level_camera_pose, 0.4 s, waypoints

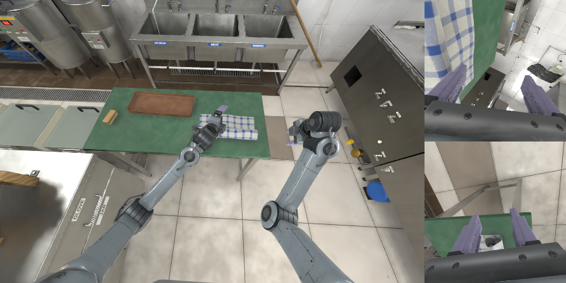R 362 578 314, 2 97 26, -7 26 -96, 50. L 54 573 428, 43 37 82, 4 -92 39, 94. Base. Camera 691, 0 89 45, 100 0 0
R590644328502597526493526404050 L514643357543537582504408539094 B500500500

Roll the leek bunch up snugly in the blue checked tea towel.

R590644329502596526493526404050 L513646355
